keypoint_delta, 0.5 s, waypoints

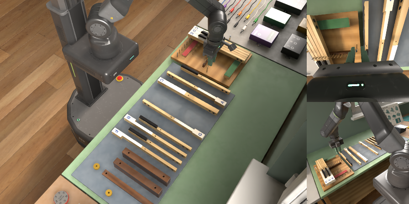R 257 1145 997, 3 100 -3, -58 0 -81, 17. Base. Camera 1258, -1 83 56, 100 1 0

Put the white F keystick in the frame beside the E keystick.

R398500336497500503497500503 B500500500
